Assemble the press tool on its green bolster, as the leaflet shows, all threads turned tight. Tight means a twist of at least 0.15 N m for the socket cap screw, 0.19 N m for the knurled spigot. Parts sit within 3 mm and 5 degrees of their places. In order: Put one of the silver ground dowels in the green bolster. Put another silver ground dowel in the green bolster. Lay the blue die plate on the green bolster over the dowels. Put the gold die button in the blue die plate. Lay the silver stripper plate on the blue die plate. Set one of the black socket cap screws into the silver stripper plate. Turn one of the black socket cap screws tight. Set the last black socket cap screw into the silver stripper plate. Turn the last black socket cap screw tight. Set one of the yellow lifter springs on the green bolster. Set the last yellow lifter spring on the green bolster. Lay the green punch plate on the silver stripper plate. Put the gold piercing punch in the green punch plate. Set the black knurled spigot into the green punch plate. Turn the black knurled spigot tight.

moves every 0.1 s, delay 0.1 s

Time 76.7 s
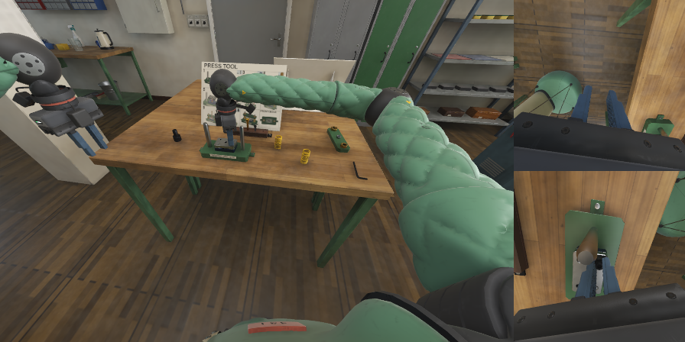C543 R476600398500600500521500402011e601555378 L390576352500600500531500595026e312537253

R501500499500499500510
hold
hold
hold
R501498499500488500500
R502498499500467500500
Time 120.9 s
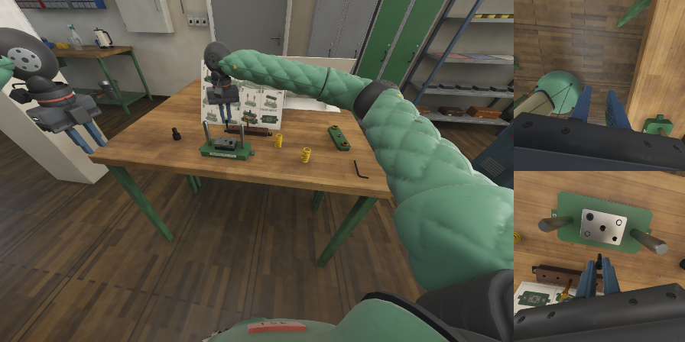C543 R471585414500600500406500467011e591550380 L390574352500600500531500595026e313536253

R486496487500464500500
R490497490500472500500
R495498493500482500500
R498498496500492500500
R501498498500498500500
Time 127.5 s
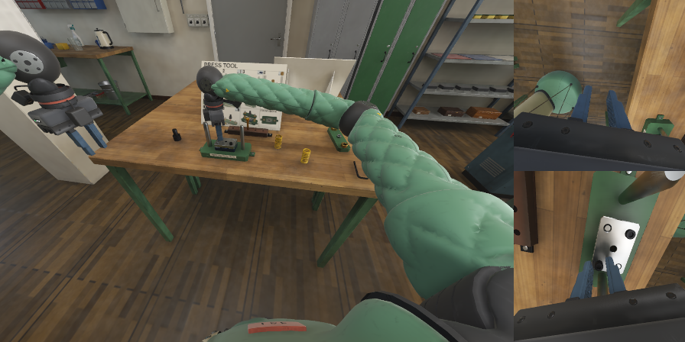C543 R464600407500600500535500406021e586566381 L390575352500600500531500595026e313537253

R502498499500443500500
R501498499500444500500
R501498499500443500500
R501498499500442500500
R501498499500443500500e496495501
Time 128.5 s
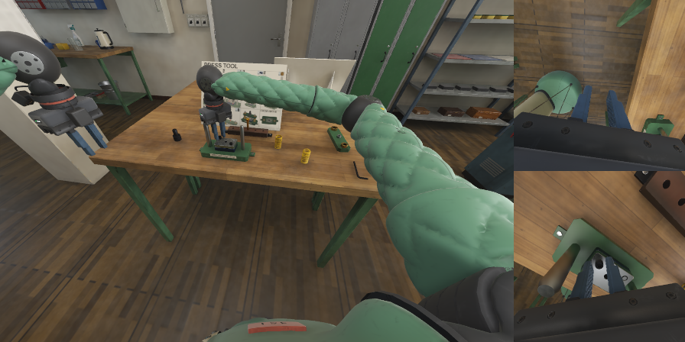C543 R464599407500600500569499572021e587561381 L390575352500600500531500595026e313537253

R501498499499443500500
R501498499499444500500
R501498499500444501500
R501499499500443501500
R502498499500442500500
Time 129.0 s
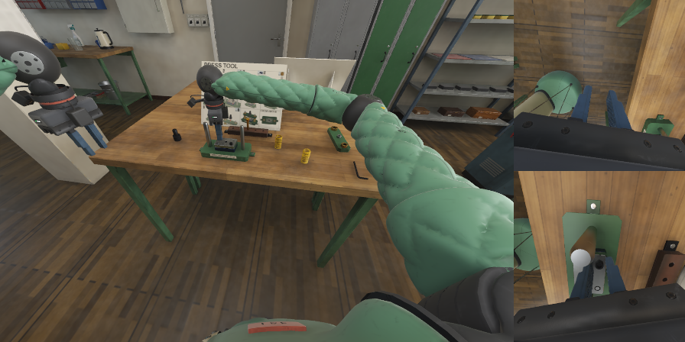C543 R464599407500600500476500597021e587561381 L390575352500600500531500595026e313537253

R501498499500444500500
R501498499500443500500
R501499499500443500500
R501499499500444500500
R501499499500443500500
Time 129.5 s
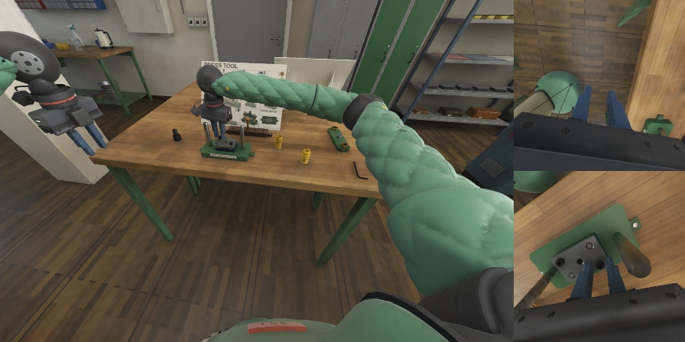C543 R464599407500600500405500531021e587560381 L390575352500600500531500595026e313537253

R501499499500443500500
R501499499500443500500
R501499499500443500500
R501499499500443500500
R501499499500447500500
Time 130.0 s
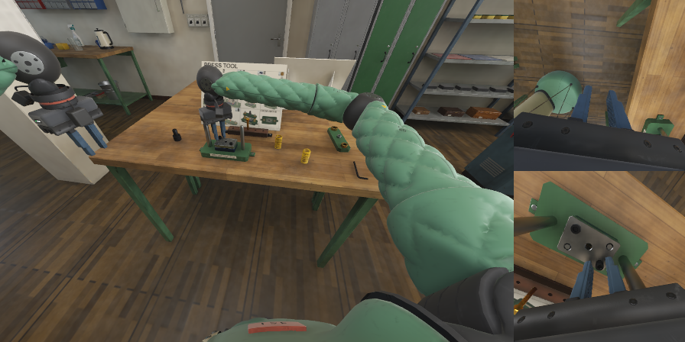C543 R464600407500600500423500436021e587559381 L390575352500600500531500595026e313537253

R501498500500466500500e495497501
R501498500500487500500
hold
hold
R502498499500500500478
hold
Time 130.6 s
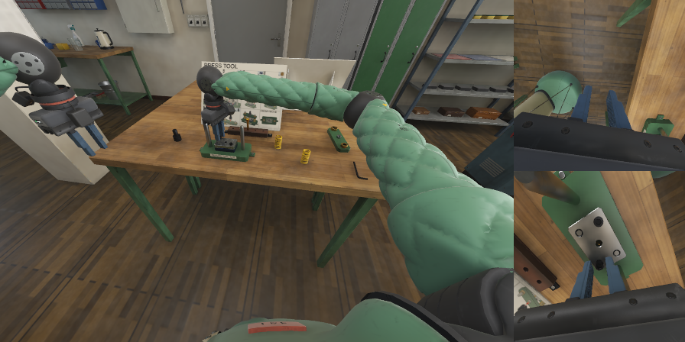C543 R464600408500600500455500411021e587558381 L390575352500600500531500595026e313537253

hold
R501499499
R501499499500504500500
R501499499500523500500
R501499499500543500500
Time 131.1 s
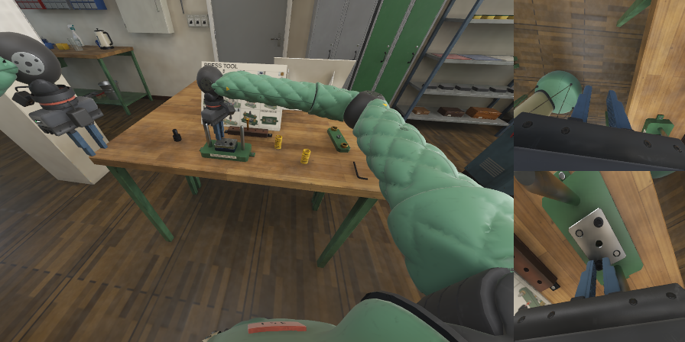C543 R464600407500600500453500412012e587558381 L390575352500600500531500595026e313537253

R501499499500554500500
R501499500500556500500
R501499500500556500500
R501499500501557500500
R502499500501557500500
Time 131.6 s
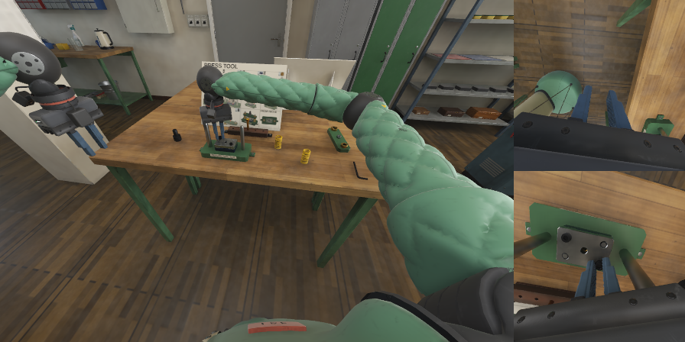C543 R464600407500600499402500481012e587559381 L390575352500600500531500595026e313537253

R502499500501556500500
R502499500500557500500
R502499500500557500500
R502499500500557500500
R502499499501557500500
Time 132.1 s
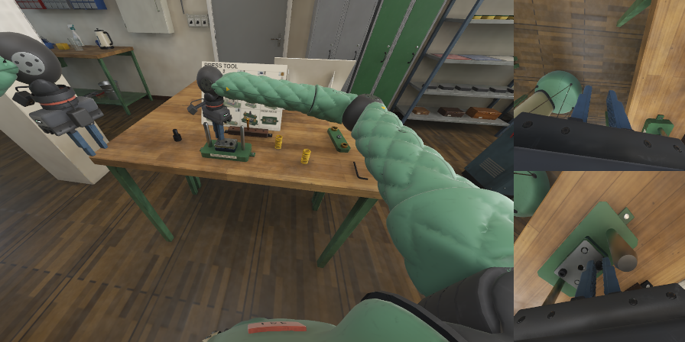C543 R464600407500600499431500572012e587561381 L390575352500600500531500595026e313537253

R503499499501556500500
R503499499500556500500
R503499499500557500500
R503499499500557499500
R503499498500558499500
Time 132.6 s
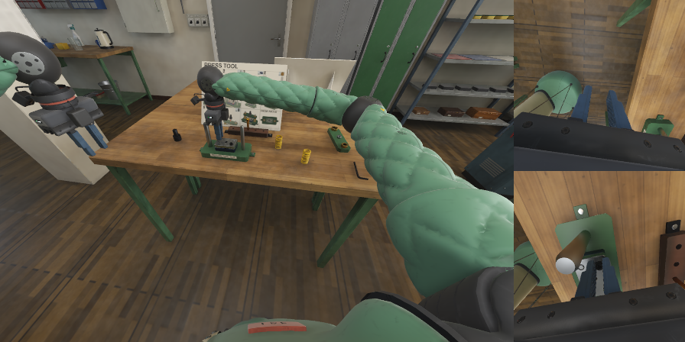C543 R464600407499600500524500597012e587562381 L390575351500600500531500595026e313537253

R503499498499557500500e494502501
R503499498499557500500
R502499498500556500500
R502499498500558499500
R502499498499557499500
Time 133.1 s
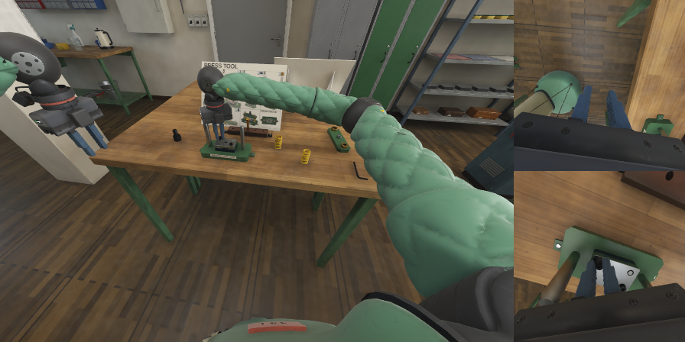C543 R464600408499600501595501531012e587563380 L390575351500600500531500595026e313537253

R502499498499557500500
R502499498500557500500
R502499498500556500500
R502499498499557500500
R502499499499557500500
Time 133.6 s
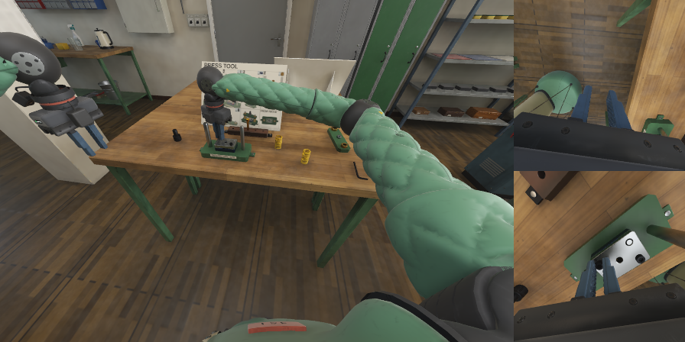C543 R464600407500600501577501436012e587565380 L390575351500600500531500595026e313537253

R502499499500554500500
R502499499500535500500
R502499499500513500500
hold
hold
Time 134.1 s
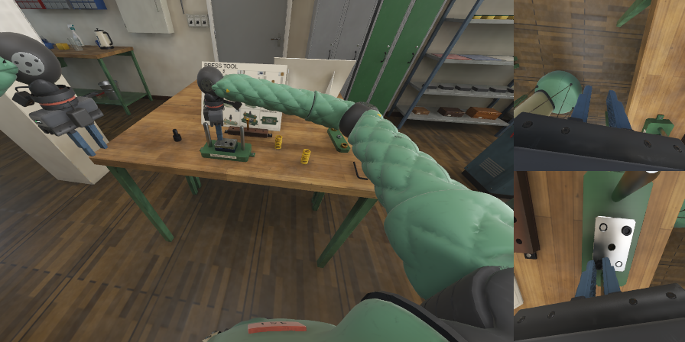C543 R464600408500600500516501401012e586566380 L390575351500600500531500595026e313537253

R502499499500500500510
hold
hold
hold
R501498499500496500500
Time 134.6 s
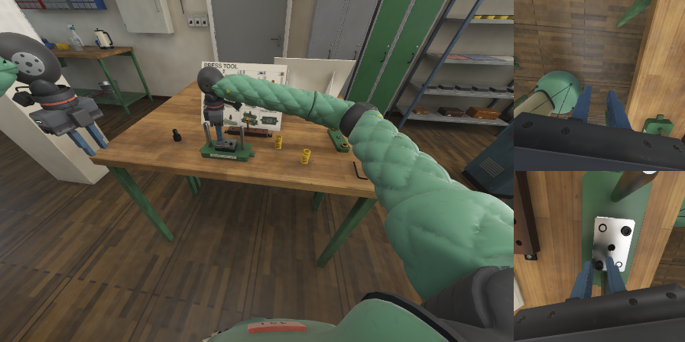C543 R464600408500600500515500401022e586566380 L390575352500600500531500595026e313537253

R500498499500477500500
R501498499500457500500
R501498499500445500500
R501498499500444500500
R501498499500443500500
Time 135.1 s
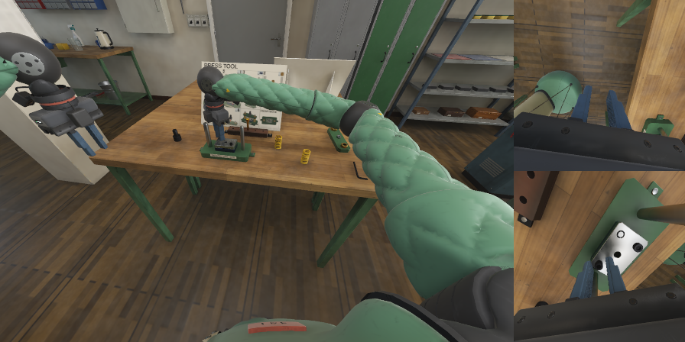C543 R464600407500600500569500428022e586565381 L390575352500600500531500595026e313537253

R501498499500444500500
R501498499500443500500
R501499499500443500500
R501498499500444500500
R501498499500443500500
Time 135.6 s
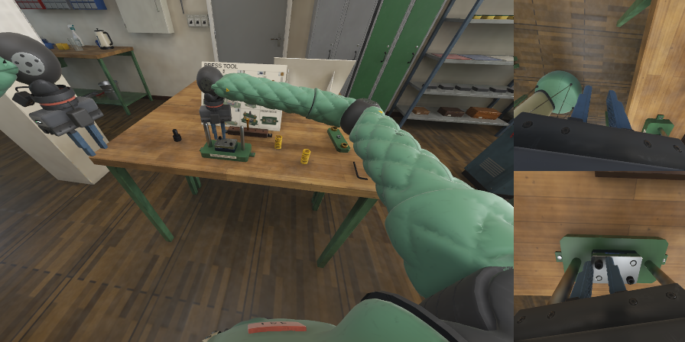C543 R464600407500600500598500519022e586564381 L390575352500600500531500595026e313537253

R501498499500443501500
R501498499500444501500
R502498500500443500500e496495501
R501498499500443500500
R501499499500444500500
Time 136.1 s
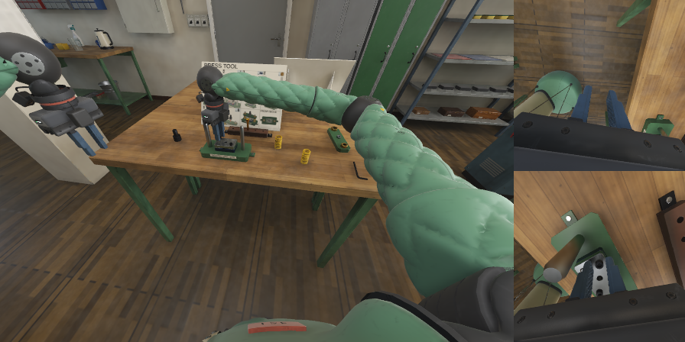C543 R464600407500600500535500594022e587562381 L390575352500600500531500595026e313537253

R501499499500444500500
R501499500500443500500
R501498499500443500500
R501499499500444500500
R501498499500442500500
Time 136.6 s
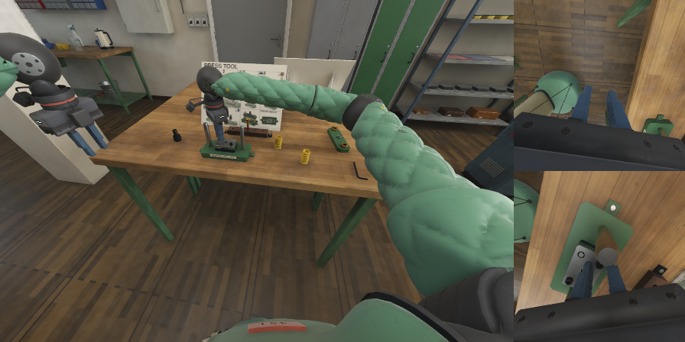C543 R464600407500600500440500580022e587560381 L390576352500600500531500595026e313537253

R501499499500443500500
R501499499500443500500
R502499499500442500500
R502499499500443500500
R501499499499443500500
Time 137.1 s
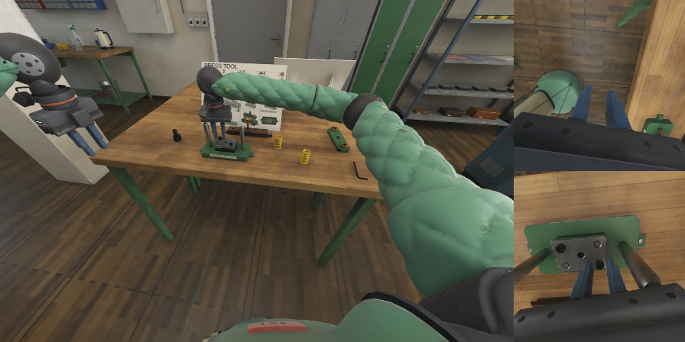C543 R464600407500600500400500491022e587560381 L390576352500600500531500595026e313537253

R501499499499444500500
R501499500500443500500
R501499499500447500500
R501499499500465500500
R501498499500486500500
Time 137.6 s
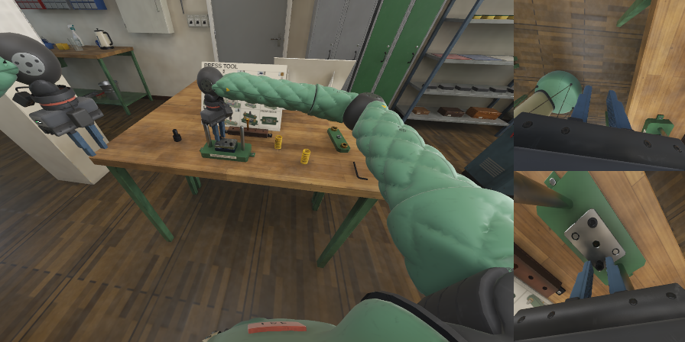C543 R464600407500600500450500413022e587559381 L390576352500600500531500595026e313537253

hold
hold
R501499499500500500478
hold
hold
hold
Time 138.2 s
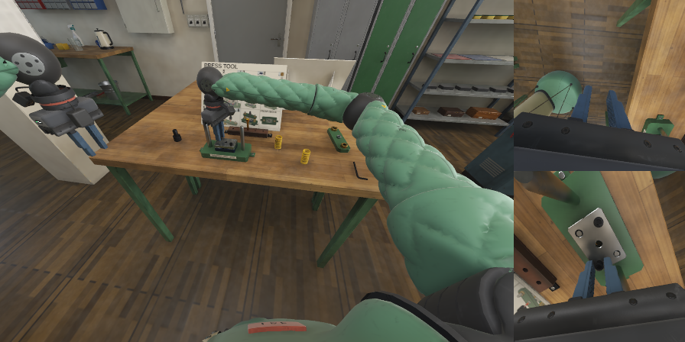C543 R464600407500600500455500411012e587559381 L390576352500600500531500595026e313537253

R501498499500504501500
R501498499500522501500
R501498499500543500500
R501498499500554500500
R501498499500556500500
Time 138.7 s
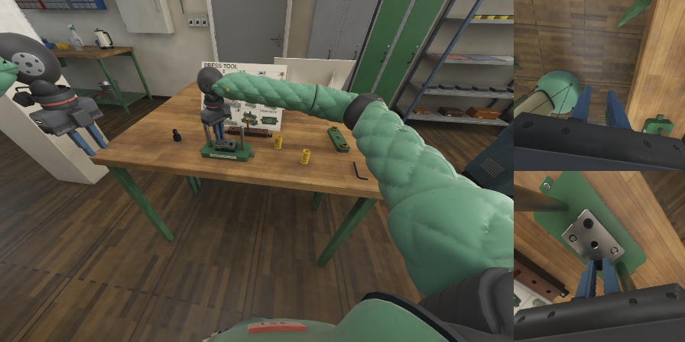C543 R464600407500600500430500429012e587560381 L390576352500600500531500595026e313537253

R501498499500556500500
R502498500500557500500e495500501
R502498500501557500500
R502498500501557500500
R502498500500556500500
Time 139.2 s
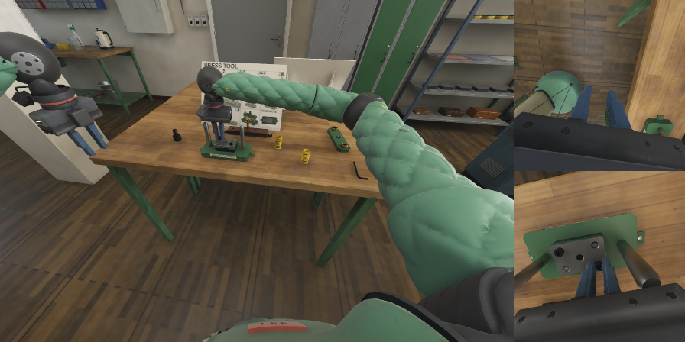C543 R464600407500600500402500521012e587560381 L390575351500600500531500595026e313537253

R502498499500556500500
R502498499500556500500
R502499499500557500500
R502499499500557500500
R503499499500557500500
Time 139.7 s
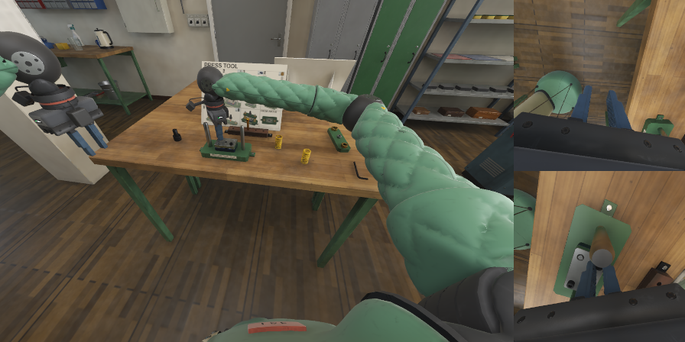C543 R464600407500600500465500594012e587561381 L390575351500600500531500595026e313537253

R503499499500557500500
R503499499500557499500
R503499499499557499500
R502499498499557500500
R502499498500557500500
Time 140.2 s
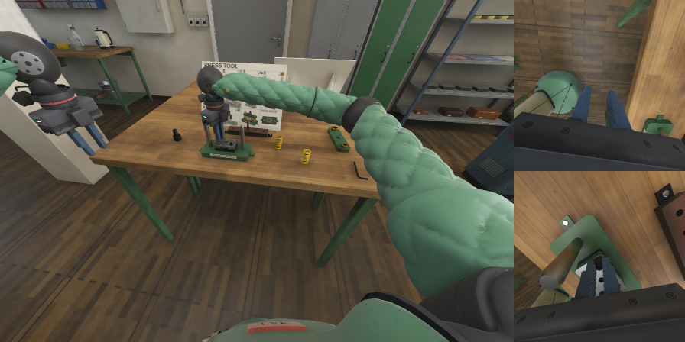C543 R464600408500600500561500579012e587562381 L390575351500600500531500595026e313537253

R502499498500557499500
R502499498500557499500
R502499498499556500500
R502499498499556500500
R502499498500556500500
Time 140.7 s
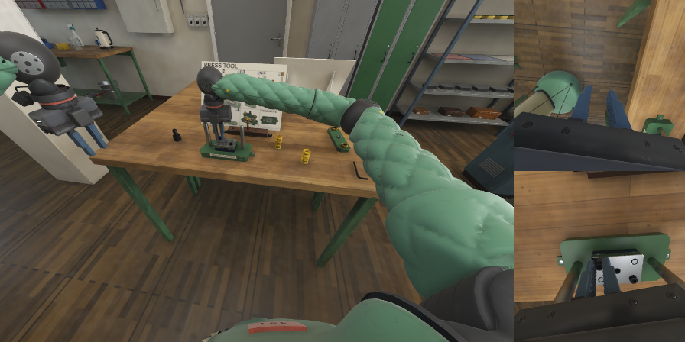C543 R464600408500600500600500490012e587564380 L390575351500600500531500595026e313537253

R502499498500557500500e494502501
R502499498499556500500
R501499498499557500500
R501499498500553500500
R501499498500534500500
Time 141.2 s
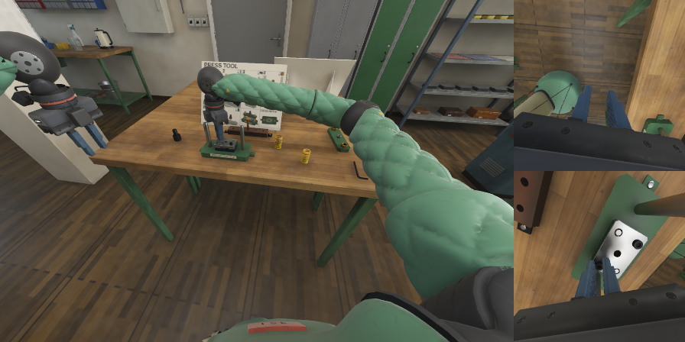C543 R464600408500600500545500411012e586565380 L390575351500600500531500595026e313537253

hold
R501499499499502500500
hold
hold
R501499499500500500510
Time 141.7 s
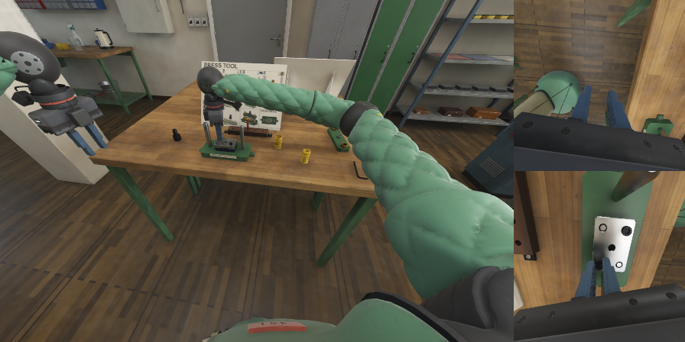C543 R464600408500600500516500401012e586566381 L390575351500600500531500595026e313537253

hold
hold
hold
R502498499500496500500
R502498499500477500500
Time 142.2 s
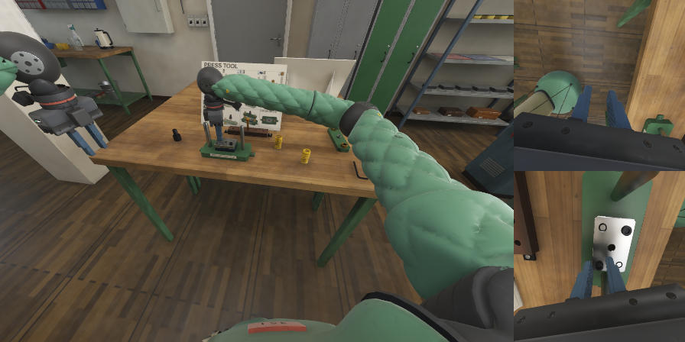C543 R464601407500600500516500401022e586566381 L390575352500600500531500595026e313537253

R501498499500457500500
R501498499500446500500
R501498499500443500500
R501498499500444501500
R501498499500443501500
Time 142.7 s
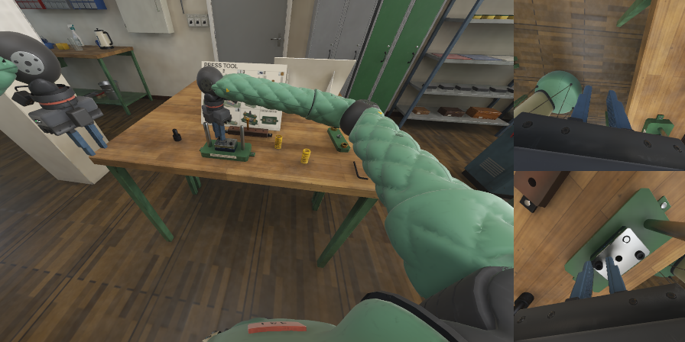C543 R464600407500600500582500443022e586565381 L390575352500600500531500595026e313537253

R501498499500443500500
R501498499500442500500
R501498499500444500500
R501498499500444500500
R501498499500443500500
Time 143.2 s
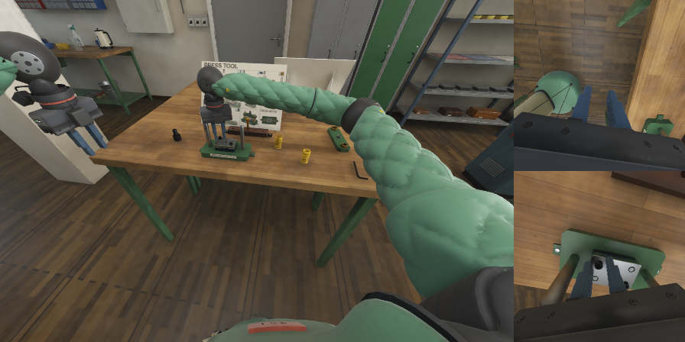C543 R464600407500600500592500539022e586563381 L390575352500600500531500595026e313537253

R501498499500444501500
R501498500500444501500
R501498500500443500500
R501498499500443500500
R501499499500444500500
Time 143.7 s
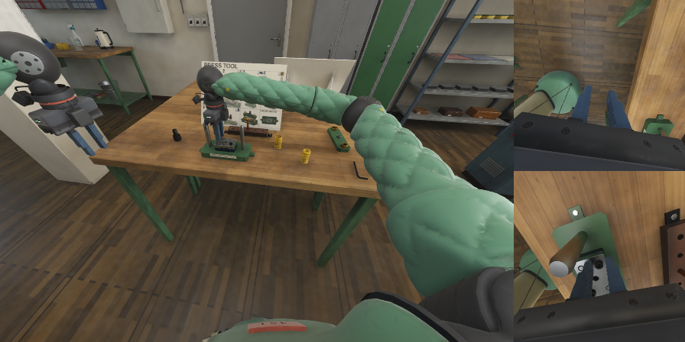C543 R464600408500600500516500599022e586562381 L390575352500600500531500595026e313537253

R502499499500443500500
R501499499500443500500
R501498499500444500500e495497501
R501499499500444500500
R501498499500443501500
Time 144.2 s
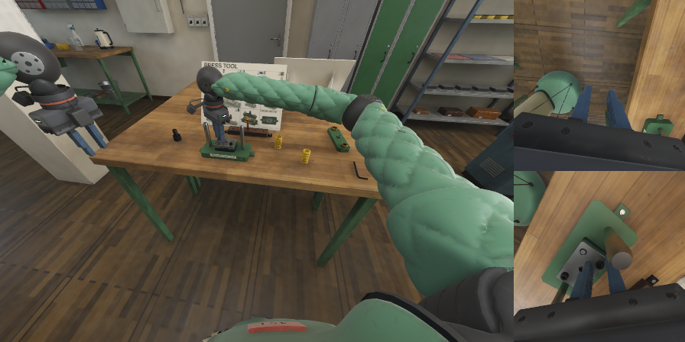C543 R464600407501600500425500566022e587561381 L390575352500600500531500595026e313537253

R501500499500443500500
R501499500500444500500
R501499499500442500500
R501499499500443500500
R501499499500442500500
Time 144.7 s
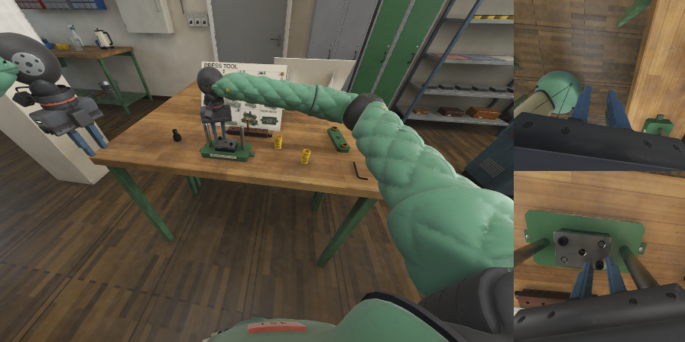C543 R464601407500600500404500471022e587560381 L390576352500600500531500595026e313537253

R501499499500444500500
R502499499500447500500
R502499499500466500500
hold
R501498499
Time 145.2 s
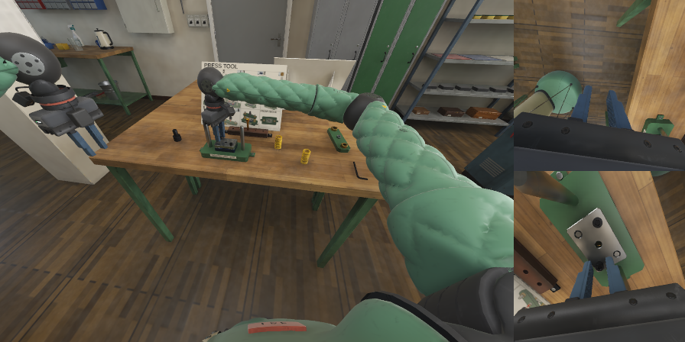C543 R464601407500600500454500411022e587560381 L390575352500600500531500595026e313537253

R501498499500500500500
hold
hold
R501498499500500500478
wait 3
R501499499500504500500
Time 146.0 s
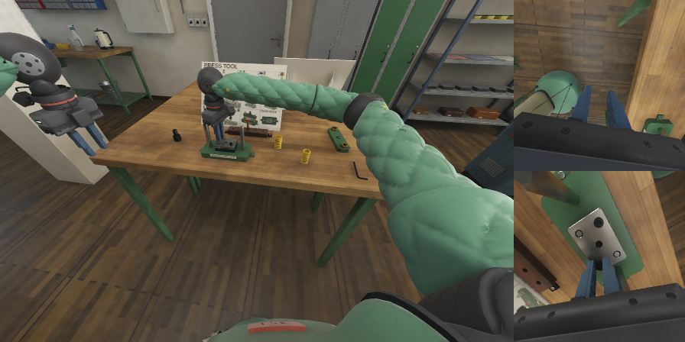C543 R464601407500600500455500411012e587559381 L390576352500600500531500595026e313537253

R501499499500523500500
R501499499500543500500
R501499499500554500500
R501499500500556500500
R501499500500557500500
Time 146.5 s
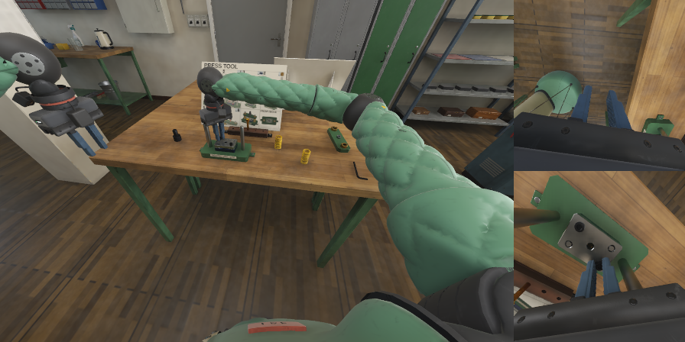C543 R464601407500600500417500444011e587560381 L390575352500600500531500595026e313537253

R501499500501557500500
R502499500501556500500e495500501
R502499500500556500500
R502499500500558500500
R502498500501557500500
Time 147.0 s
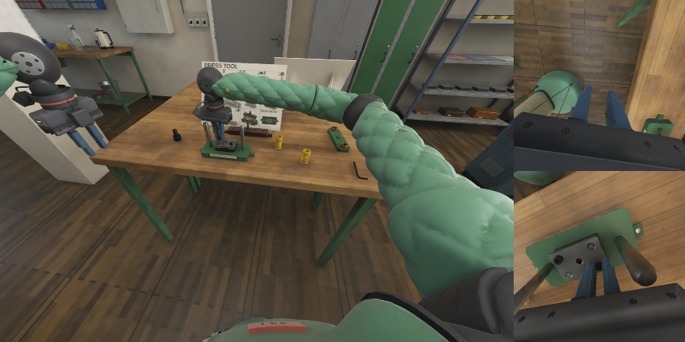C543 R464600407500600500408500539011e587560381 L390575352500600500531500595026e313537253

R502498500501557500500
R502498499500558500500
R503498499500556500500
R503498499500556500500
R503498499500557499500
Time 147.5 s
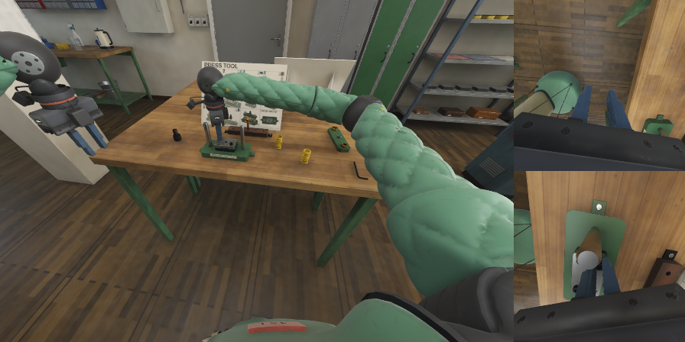C543 R464600407500600500485500599011e587561381 L390575351500600500531500595026e313537253

R503498499500556499500
R503498498500556500500
R503498498500558500500
R503498498499557499500
R503498498499557499500
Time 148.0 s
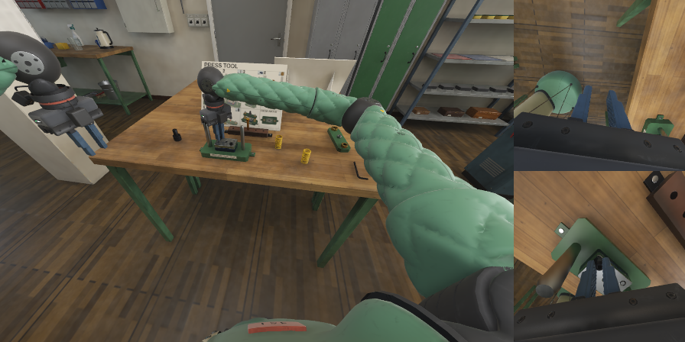C543 R464601407499600501575500566011e587563380 L390575351500600500531500595026e313537253

R502498498499557500500
R502498498500558500500
R502498498500558500500
R502498498499556500500e493503501
R502498498499557500500
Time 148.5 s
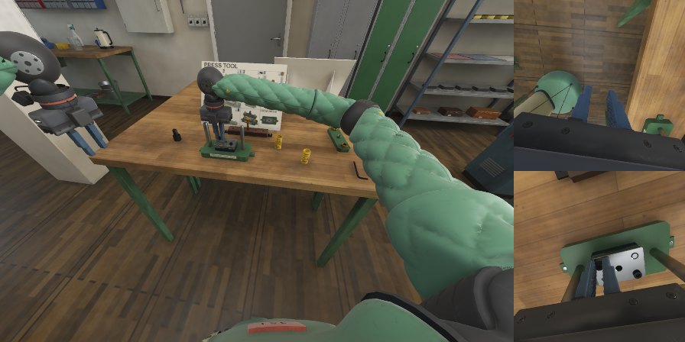C543 R464601408500600501596500471011e587565380 L390575351500600500531500595026e313537253

R502498498500556500500
R501498498500557500500
R501498498500554500500
R501498498500533500500
R501498498500513500500
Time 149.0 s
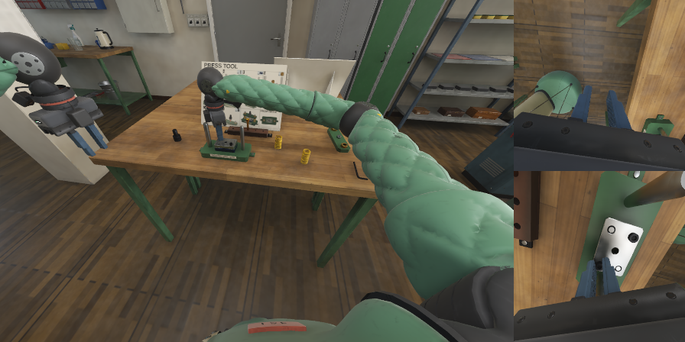C543 R464601407500600501527500404011e586566380 L390575351500600500531500595026e313537253

hold
hold
R501498499500500500510
hold
hold
hold
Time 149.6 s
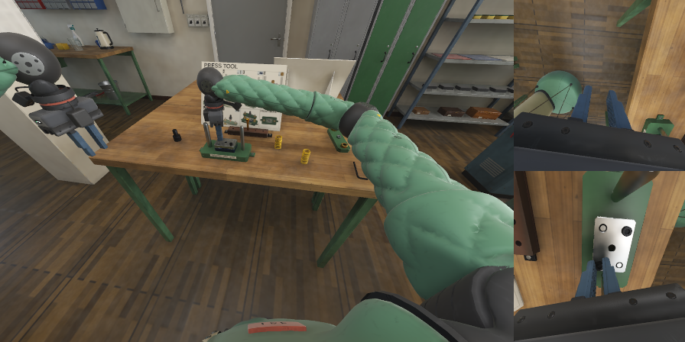C543 R464601408500600501515500401014e586567380 L390575351500600500531500595026e313537253

R501498499500496500500
R501498499500477500500
R501498499500457500500
R502498499500446500500
R502498499500443500500
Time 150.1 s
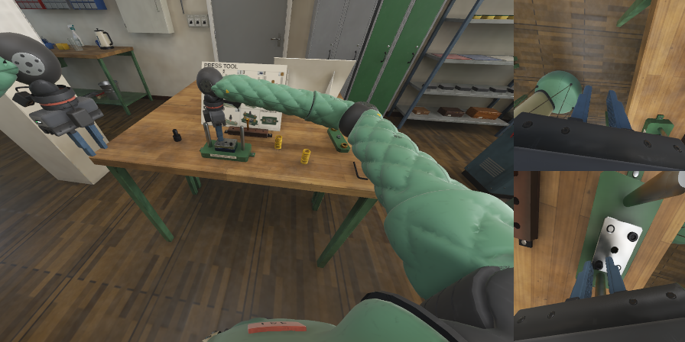C543 R464601407500600500544500410021e586566381 L390576352500600500531500595026e313537253

R501498499500442500500
R501498499499443500500
R501498499499443500500
R501498500500444500500
R501498499500444501500
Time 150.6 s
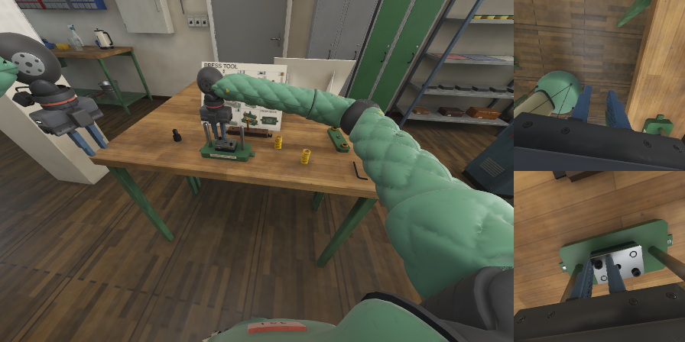C543 R464600407500600500600499490021e586564381 L390576352500600500531500595026e313537253

R501498499500443501500
R501498499500442500500
R501498499500443500500
R501498499500444500500
R501499499500444500500
